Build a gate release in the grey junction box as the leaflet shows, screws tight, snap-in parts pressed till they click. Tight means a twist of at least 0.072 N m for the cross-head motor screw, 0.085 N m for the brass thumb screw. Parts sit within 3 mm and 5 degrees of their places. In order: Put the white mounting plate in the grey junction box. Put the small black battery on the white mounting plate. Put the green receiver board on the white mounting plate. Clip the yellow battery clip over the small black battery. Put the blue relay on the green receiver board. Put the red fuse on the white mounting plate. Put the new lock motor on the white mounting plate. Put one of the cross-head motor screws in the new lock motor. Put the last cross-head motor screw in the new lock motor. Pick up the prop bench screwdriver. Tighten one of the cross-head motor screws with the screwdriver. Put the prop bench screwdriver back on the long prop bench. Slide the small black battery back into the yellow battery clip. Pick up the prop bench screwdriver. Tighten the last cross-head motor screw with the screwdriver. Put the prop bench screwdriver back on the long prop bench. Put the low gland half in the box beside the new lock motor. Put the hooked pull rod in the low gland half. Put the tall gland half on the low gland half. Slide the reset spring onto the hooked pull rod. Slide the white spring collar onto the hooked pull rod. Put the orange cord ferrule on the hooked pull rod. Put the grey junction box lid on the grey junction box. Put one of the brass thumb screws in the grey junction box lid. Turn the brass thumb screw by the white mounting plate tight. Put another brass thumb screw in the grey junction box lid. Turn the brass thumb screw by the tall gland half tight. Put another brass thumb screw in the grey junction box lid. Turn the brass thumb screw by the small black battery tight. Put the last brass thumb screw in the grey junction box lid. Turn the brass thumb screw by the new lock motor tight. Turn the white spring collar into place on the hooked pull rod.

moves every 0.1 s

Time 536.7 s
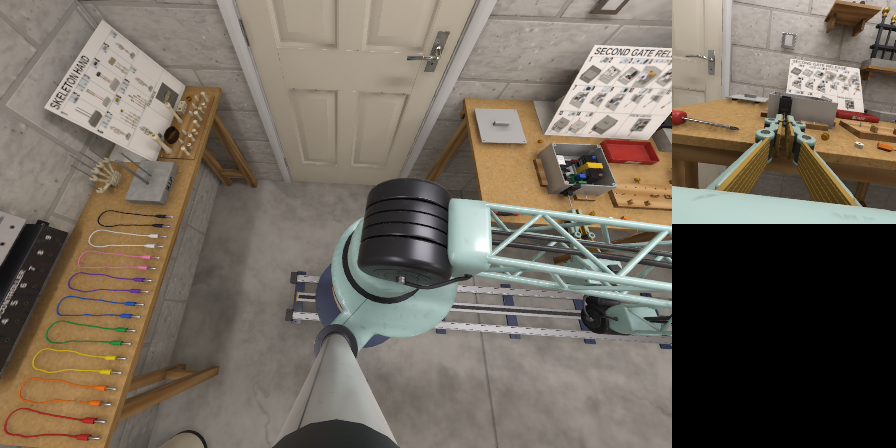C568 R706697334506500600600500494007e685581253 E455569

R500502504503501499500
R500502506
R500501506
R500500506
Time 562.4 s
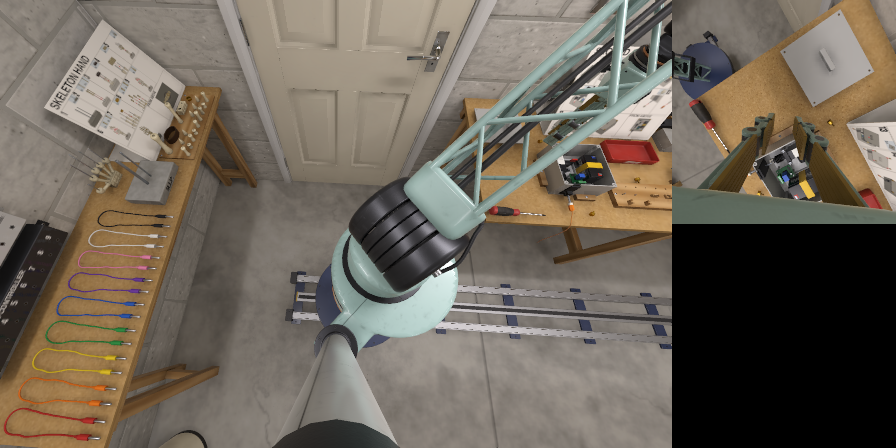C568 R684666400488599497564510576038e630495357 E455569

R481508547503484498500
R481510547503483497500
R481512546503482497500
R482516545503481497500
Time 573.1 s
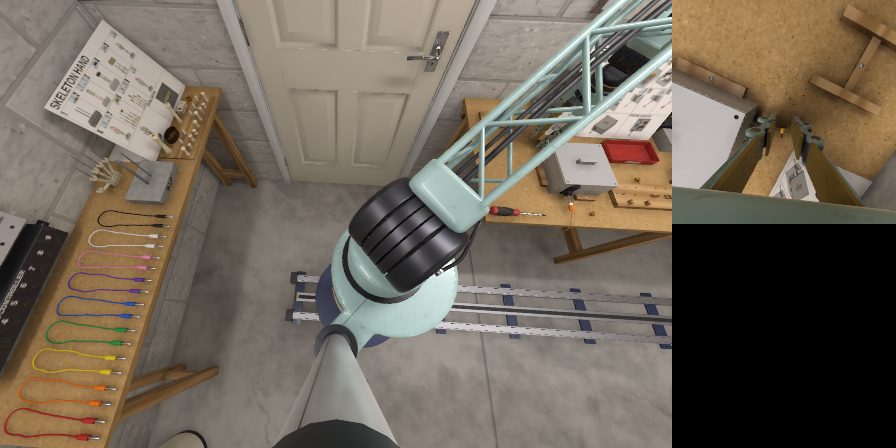C568 R703698419500600500477500597029e642524372 E455569

R500500500500500500490
R500500500500500500471
hold
hold
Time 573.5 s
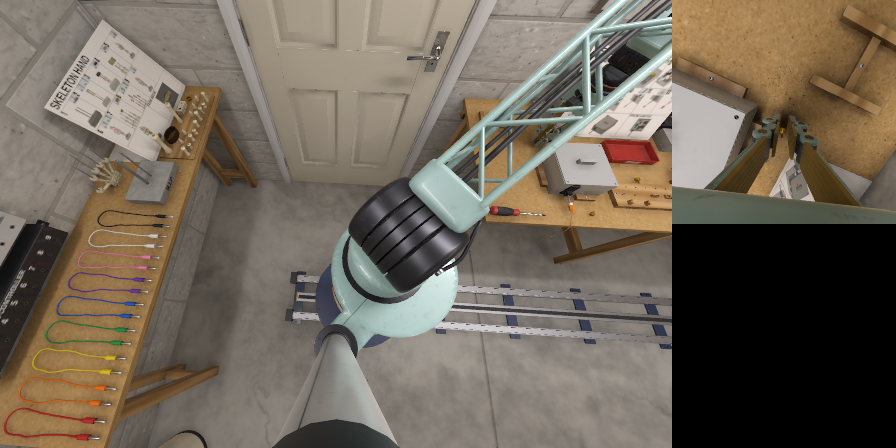C568 R703698419500600500477500597013e642524372 E455569

hold
hold
hold
hold
R500491500501500500500
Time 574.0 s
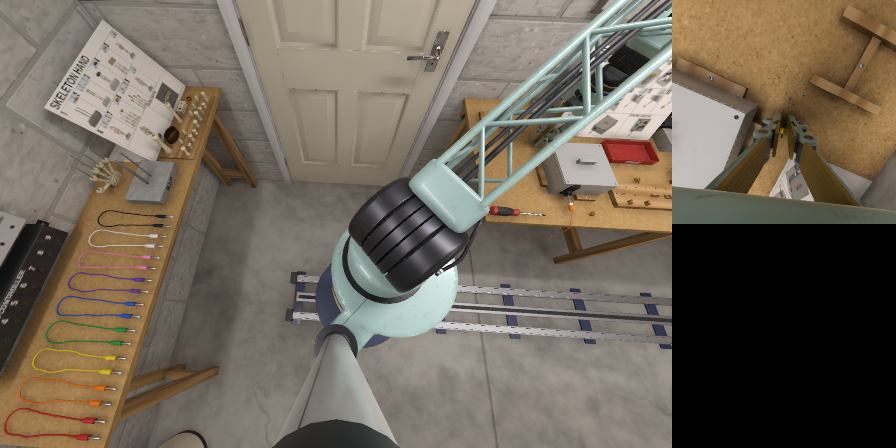C568 R703697419500600500477500597012e642524372 E455569

R501481501502502502500
R504471503505507508500
R507467505508512515500
R510467500511514519500
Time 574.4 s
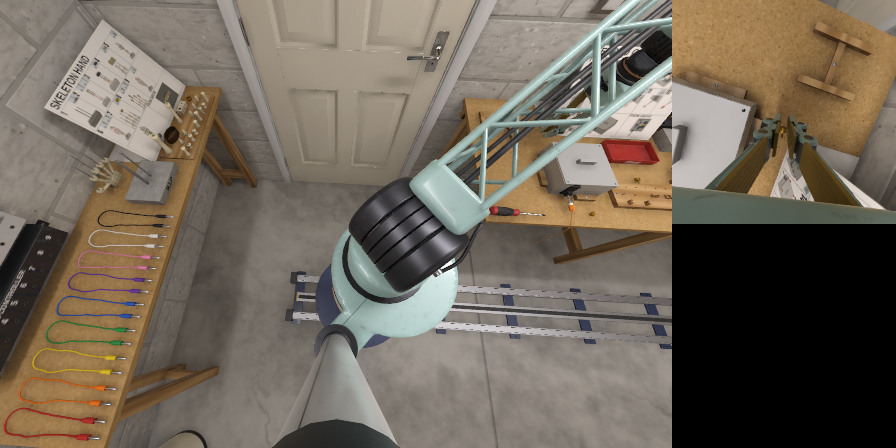C568 R705684420488599508490491599012e643520366 E455569

R512469494513514520500
R515473487514514519500
R516476481514514519500
R518479475514515519500
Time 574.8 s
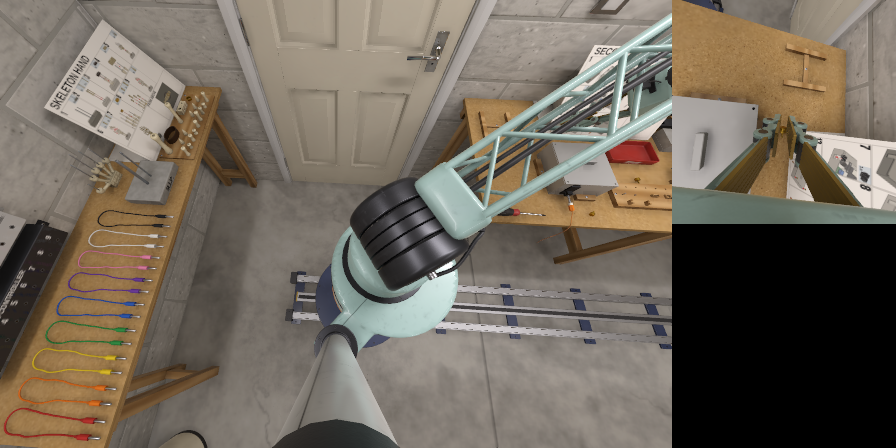C568 R710674415470592526512477597012e654522351 E455569

R520481470514515519500
R520484465513515519500
R521488463513514519500
R521491461513514519500
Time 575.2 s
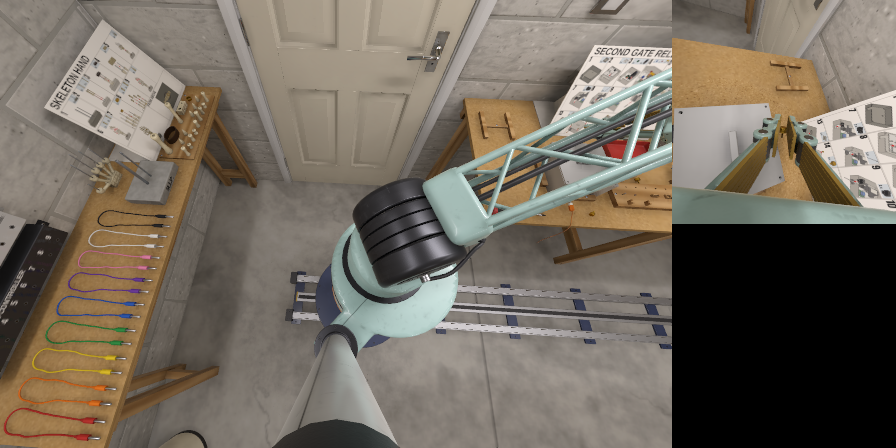C568 R719667401457576549540468586012e667530331 E455569

R521493458513515519500
R521496457513515519500
R521499456513515519500
R520502458513515519500
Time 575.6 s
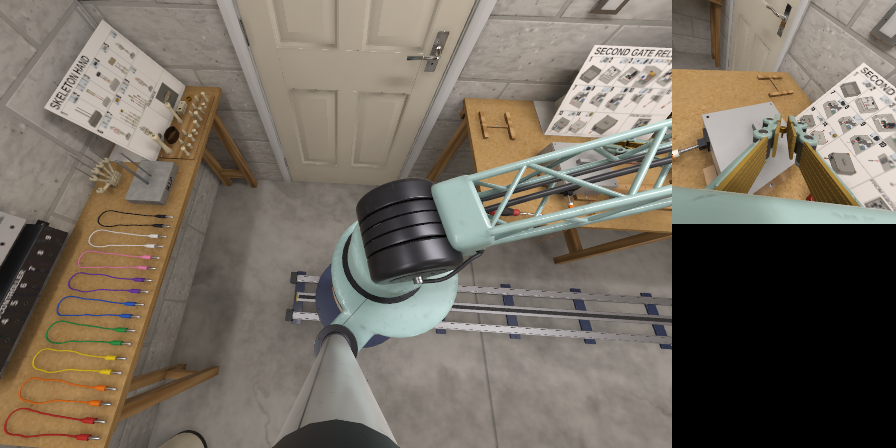C568 R729664381453551572568470566012e678544309 E455569

R519503459513515518500
R518506461513515517500
R517508464513515517500
R515511468513515518500
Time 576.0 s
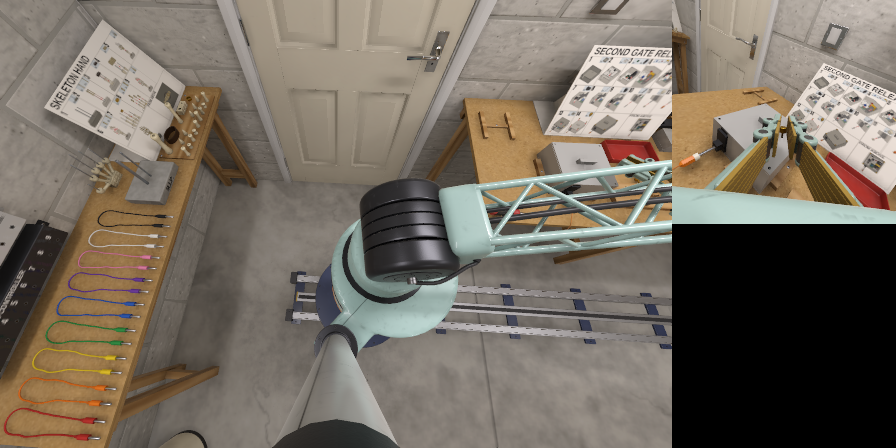C568 R736667365460526588587480545012e684560290 E455569

R513512472513515518500
R511514477513515518500
R509516482511515517500
R506518489508511512500
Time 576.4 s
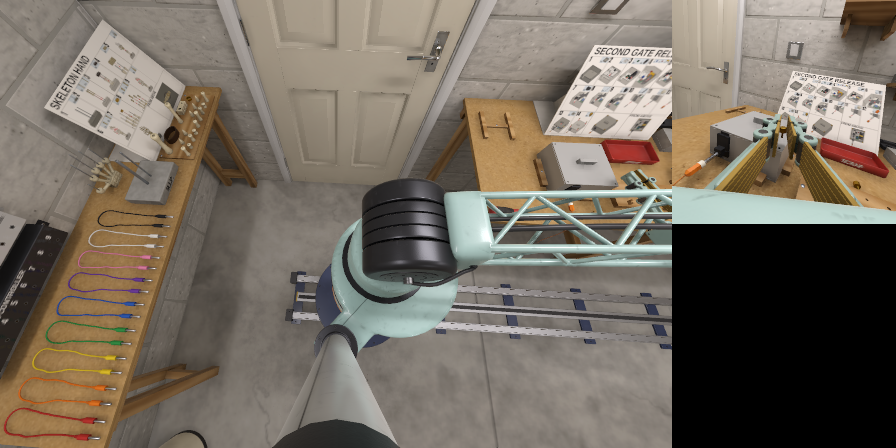C568 R741673356476503597597498524012e687576278 E455569

R502517495505506506500
R500511499
hold
hold
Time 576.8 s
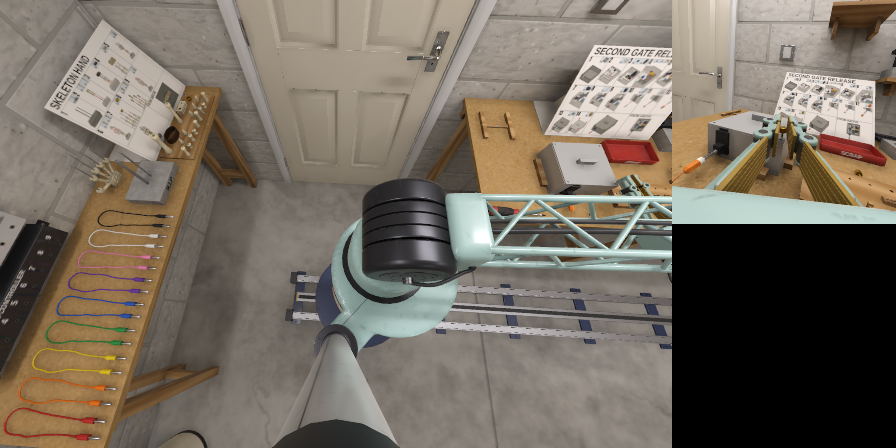C568 R741676356479499598598500521012e688583276 E455569

hold
R499502500
R499504500500500501500
R499505500
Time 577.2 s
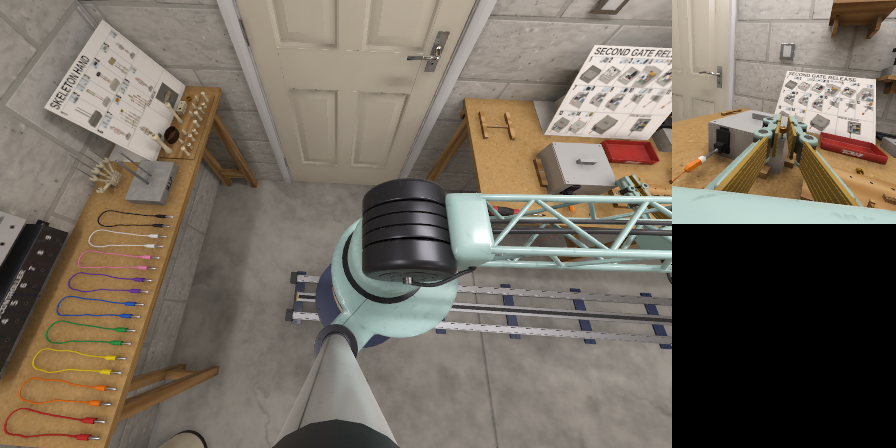C568 R741677356479500598598501521012e688583276 E455569

R500504500
R500503500
hold
R500500500
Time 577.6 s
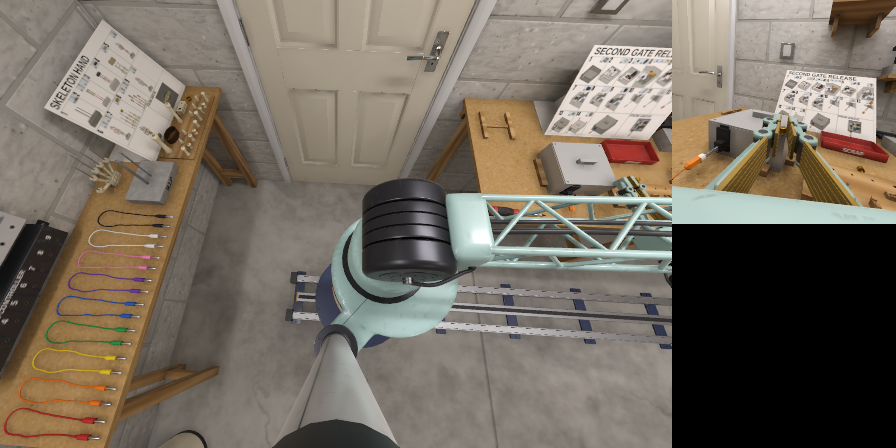C568 R741679356479499598598501521012e688584276 E455569

hold
R500500500
R500503500
R500505500
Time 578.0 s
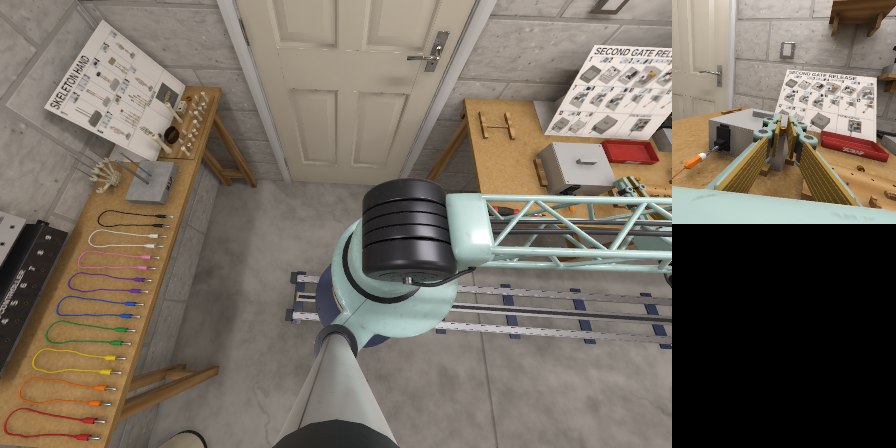C568 R741679355479500598598501521012e688584276 E455569

R500504500
hold
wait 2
R501500500500500500514
hold
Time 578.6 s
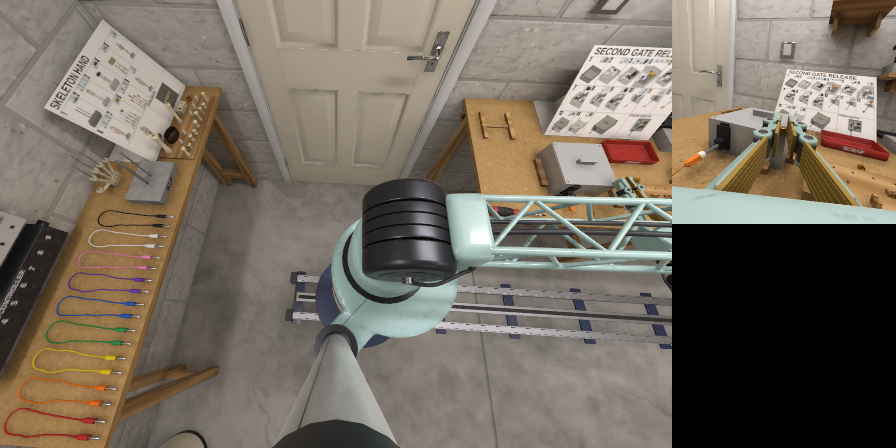C568 R741680356479499598598501521012e688586276 E455569

hold
hold
R500498501
R500491501
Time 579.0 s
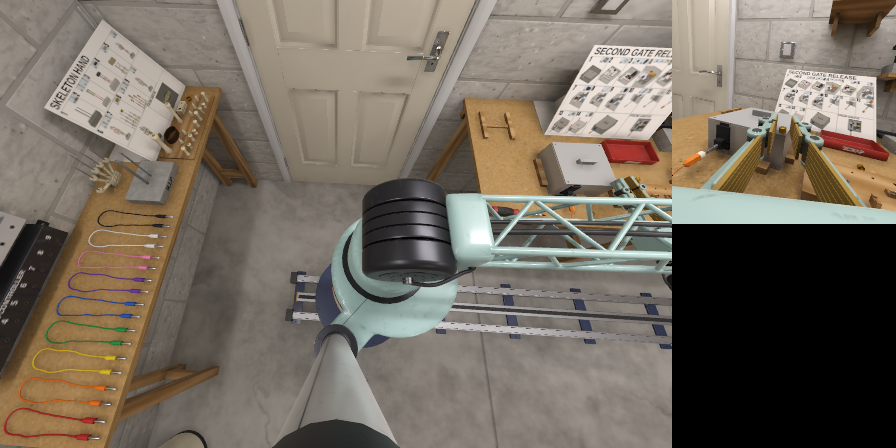C568 R741680356479499598598501521026e688585276 E455569

R499484500499500499500
R499483499498497492500
R500486500497494483500
R500490501496491477500
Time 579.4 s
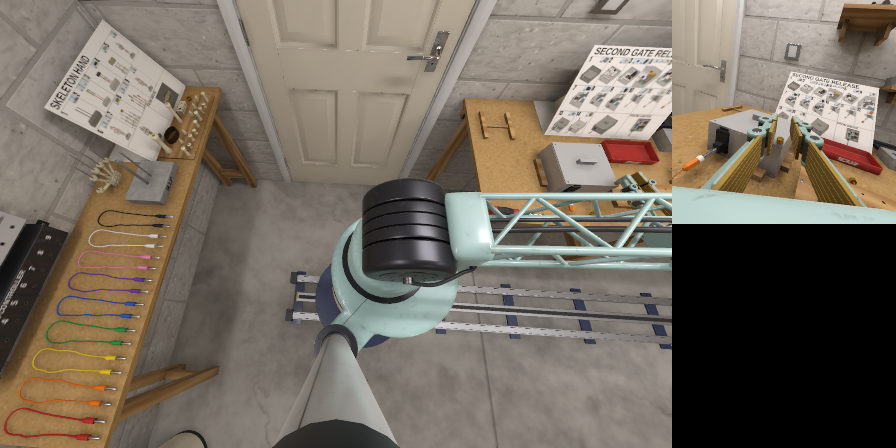C568 R741674356477503597597493523026e687577277 E455569

R499492501495489473500
R500494501496488472500
R499494501497488473500
R500495501498487473500
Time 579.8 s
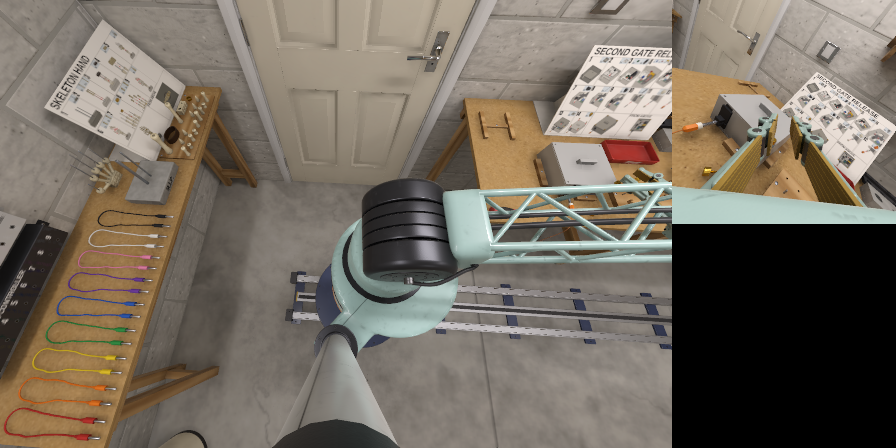C568 R740670356466521592579454540026e686569280 E455569

R500495501498486473500
R500496501498485474500
R499495502499484475500
R499497502499483475500
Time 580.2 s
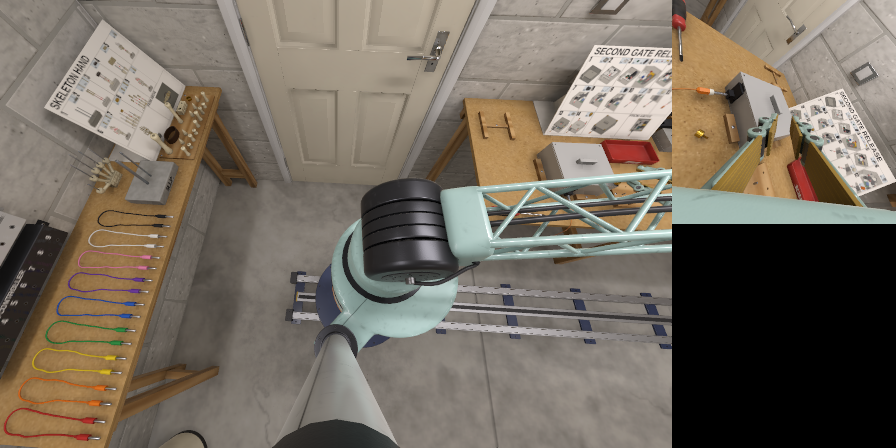C568 R740668356458537583544428555026e685561285 E455569

R500498502500483476500
R500496501500482476500
R499498502501481477500
R499498502501480478500
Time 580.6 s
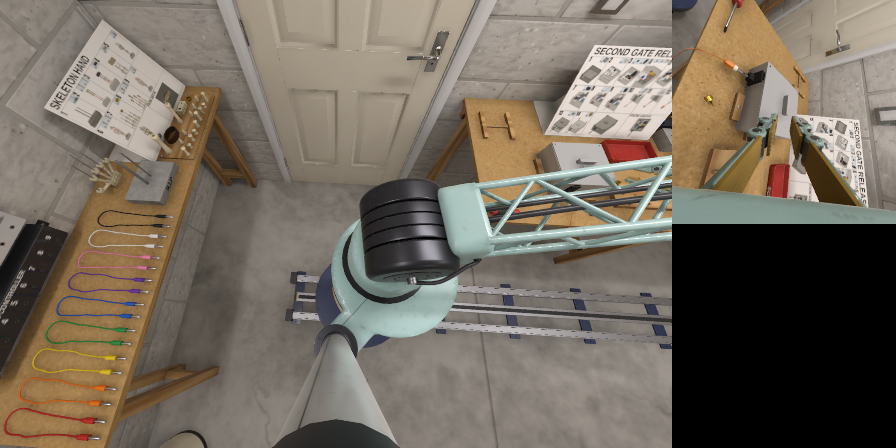C568 R740667357454551573505420559026e683555291 E455569

R500499501501480478500
R500498502501480478500
R499499502502479479500
R500499502502478480500
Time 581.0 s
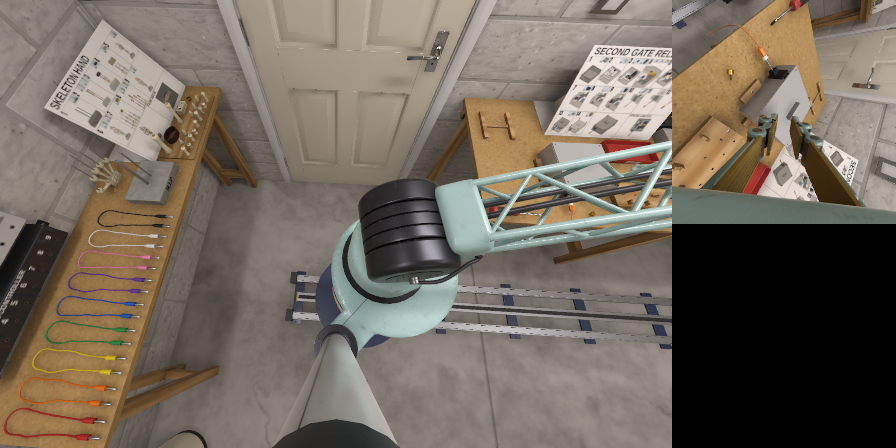C568 R740667358453565559456424548026e681548298 E455569

R500500502501477480500
R500500502501477481500
R499499501502476482500
R500501501502476482500
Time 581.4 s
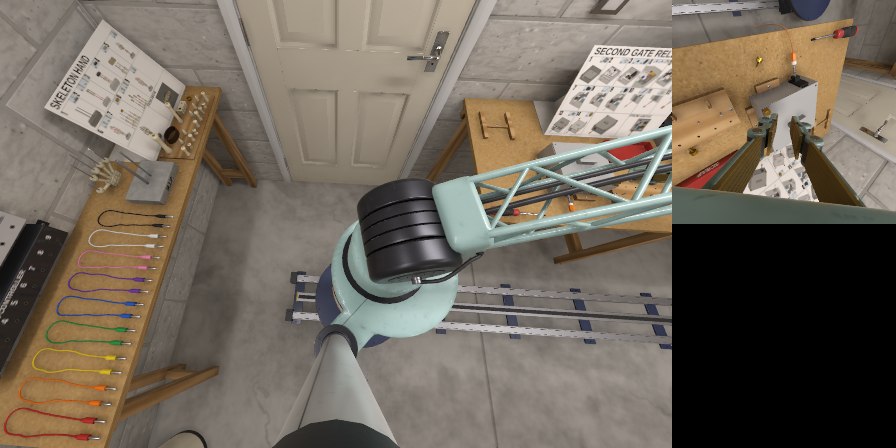C568 R740667358455576546423440523026e678542305 E455569

R500500502502476483500
R499500502501475483500
R500502501501476485500
R500500501500485490500
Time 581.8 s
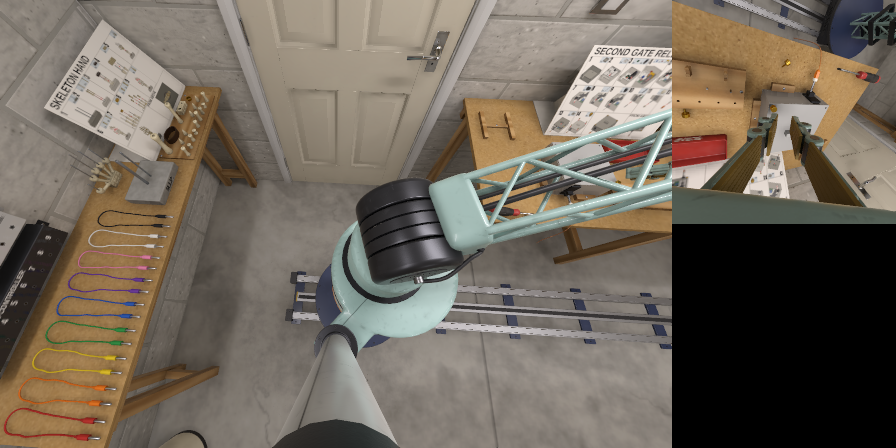C568 R740667359460585534408461489026e674535311 E455569

hold
hold
hold
R500501500501489494500
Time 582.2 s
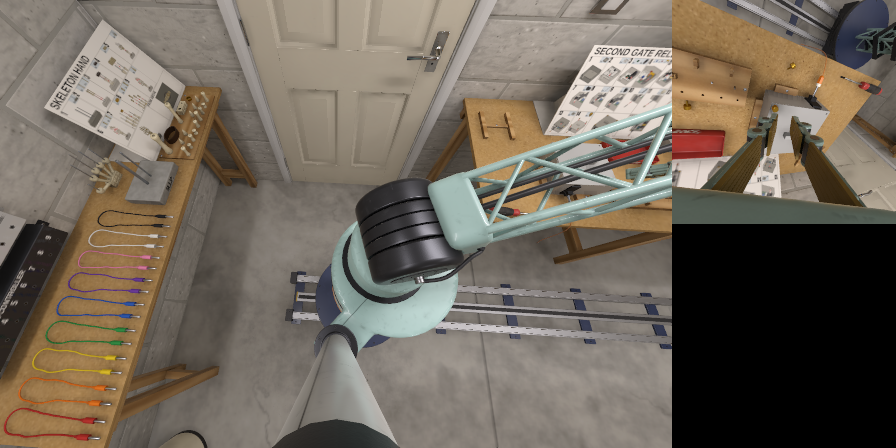C568 R740667359461587531408464485026e673533313 E455569

R500501501502478488500
R500501502501474486500
R500502501501473486500
R500503501501472487500
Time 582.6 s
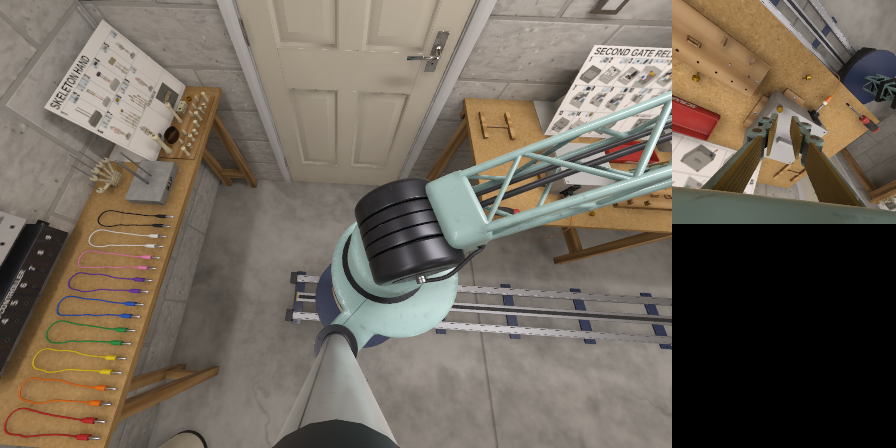C568 R740668359467592523413480456026e669527318 E455569

R500502501500472487500
R500502501500473488500
R500503501499473488500
R501503500499472488500
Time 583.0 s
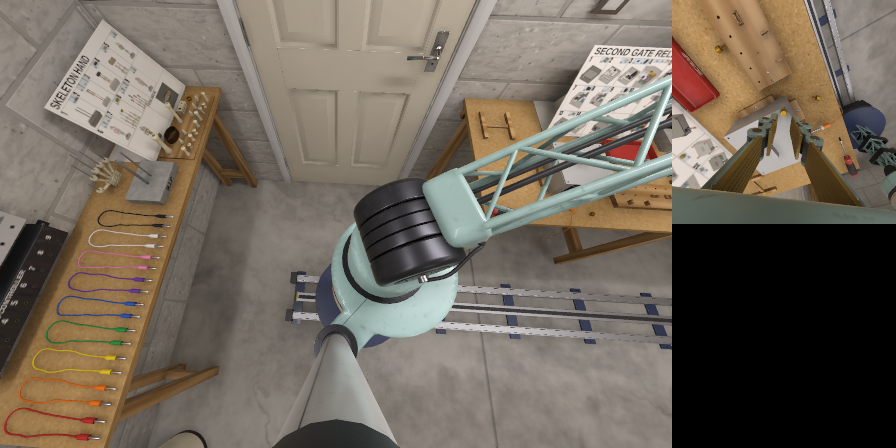C568 R740670359478597512441497420026e664521323 E455569

R499502502499472489500
R500503501498472489500
R500503500498472490500
R500503501498472490500
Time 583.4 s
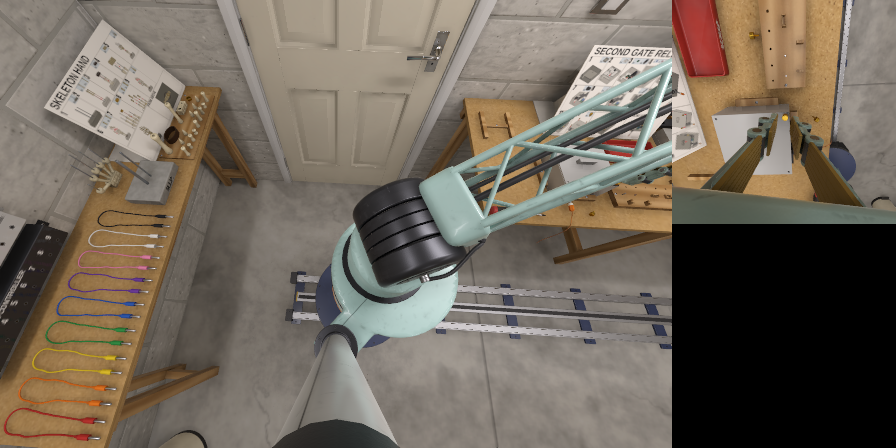C568 R740671360490599504480502402026e660514327 E455569

R500505501497474491500
R500506501497482494500
R500507500498490496500
R500506500499495498500
